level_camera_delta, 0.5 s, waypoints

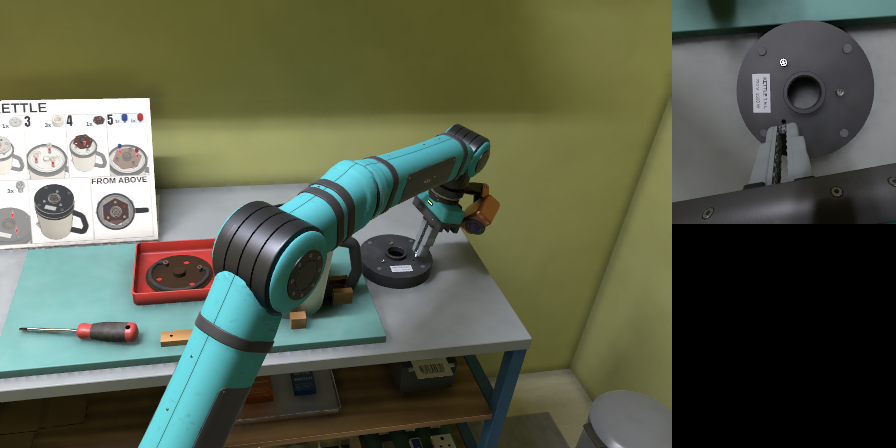R 226 752 1089, -24 97 -9, -37 0 93, 8. Base. Camera 811, 4 54 84, 100 -7 0

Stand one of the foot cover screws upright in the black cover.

R496510499501500497498 B500500500
